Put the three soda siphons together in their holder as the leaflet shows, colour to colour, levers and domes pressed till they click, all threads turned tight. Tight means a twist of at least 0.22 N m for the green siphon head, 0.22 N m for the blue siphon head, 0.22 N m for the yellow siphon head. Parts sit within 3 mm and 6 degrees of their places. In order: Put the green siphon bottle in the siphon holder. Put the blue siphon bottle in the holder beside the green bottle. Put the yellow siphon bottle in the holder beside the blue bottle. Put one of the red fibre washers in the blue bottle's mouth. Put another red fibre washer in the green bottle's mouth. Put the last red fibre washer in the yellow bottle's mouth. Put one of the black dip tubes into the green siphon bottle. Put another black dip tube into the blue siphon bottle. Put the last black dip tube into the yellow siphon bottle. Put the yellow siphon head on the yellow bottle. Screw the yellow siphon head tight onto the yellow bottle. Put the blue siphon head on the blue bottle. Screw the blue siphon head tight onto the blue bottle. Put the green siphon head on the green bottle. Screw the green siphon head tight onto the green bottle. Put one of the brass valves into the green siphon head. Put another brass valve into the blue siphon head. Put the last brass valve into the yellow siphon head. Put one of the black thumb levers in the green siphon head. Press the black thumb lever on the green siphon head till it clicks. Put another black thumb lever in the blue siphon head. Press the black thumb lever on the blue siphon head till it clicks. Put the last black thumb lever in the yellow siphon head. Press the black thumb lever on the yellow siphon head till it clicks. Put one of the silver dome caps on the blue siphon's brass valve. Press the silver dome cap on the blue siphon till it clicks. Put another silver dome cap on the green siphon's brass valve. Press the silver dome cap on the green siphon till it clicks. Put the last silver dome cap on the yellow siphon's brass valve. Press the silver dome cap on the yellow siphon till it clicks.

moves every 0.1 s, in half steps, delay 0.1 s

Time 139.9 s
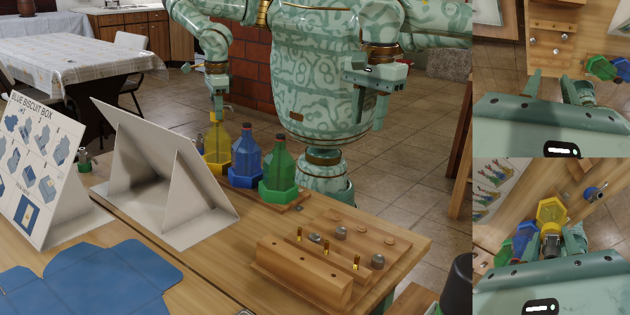C525 R483603546500600500484500599040e450525605 L564575450500600500437500577039e635529464

R502502501500602500500
R502500501500570500500
R502500501502530501500
hold
hold
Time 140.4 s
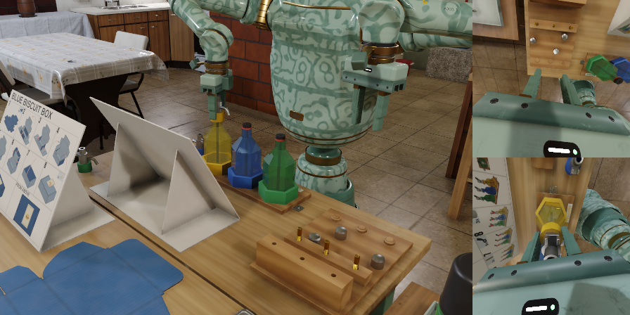C525 R484603546500600500543500590040e452519603 L564575450500600500437500577039e635528464

R502500501500498500540
R502500501500498500540
R500500500502500501540
R500500500502500501531
hold
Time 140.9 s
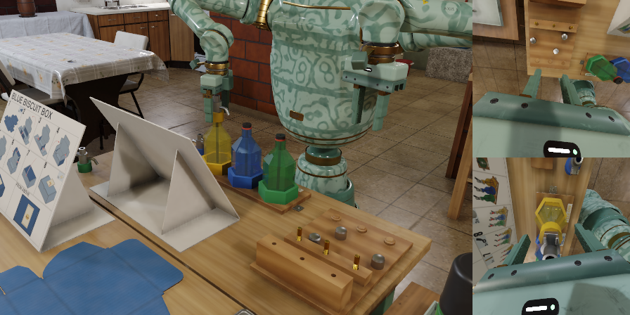C525 R484604546499600501543500590103e452519603 L564575450500600500437500577039e635528464

hold
R499498502500496500500
R500498500500462500500
R502500501500418500500
R502500501500394500500
